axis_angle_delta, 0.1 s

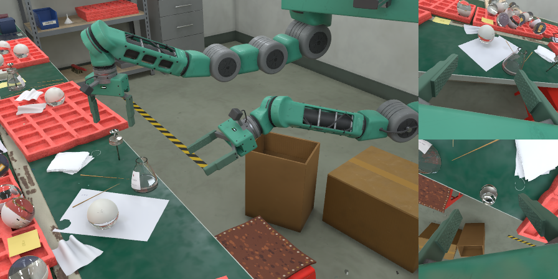R 583 -585 139, 0 0 -100, 31 -95 0, 104. L 593 -264 112, 80 -50 -34, -53 -85 0, 104. Base. Camera 1327 295 690, -71 -51 -49, -57 82 -4

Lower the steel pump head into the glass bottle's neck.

right position: 0.0 0.0 -0.5
left position: 0.0 0.0 -0.4
base: 0.0 0.0 0.0
